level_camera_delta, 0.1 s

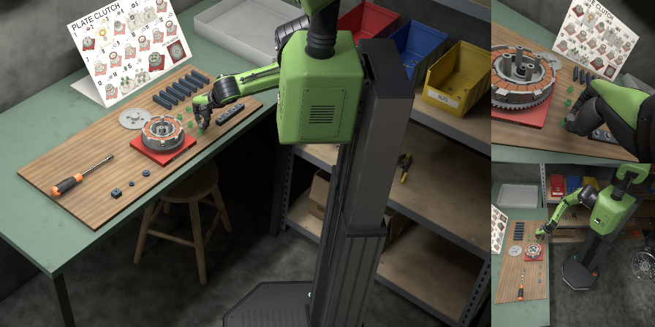R -88 1411 1667, -3 100 -3, -57 0 82, 6, tips 15 32 125, 16 60 125, 6 44 67, -10 41 60. Base. Camera 2317, 3 69 73, 100 -4 0

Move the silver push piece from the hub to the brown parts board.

R500503500500498500494t501506499i501496499m500500500r500500500 B500500500
